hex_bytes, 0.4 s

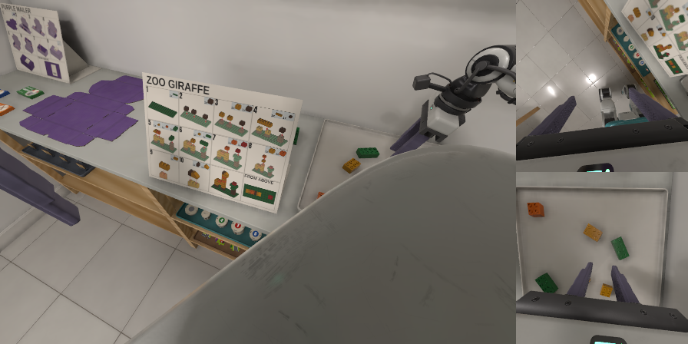R 403 413 397, -13 99 8, 51 0 86, 45. L -277 206 61, 0 100 0, 80 0 60, 128. Base. Head -37 52. Camera 500, 0 78 62, 100 0 0

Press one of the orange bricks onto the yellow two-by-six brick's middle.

34D8457CB7EF7C98B4A54800800800800800800000800800800800800
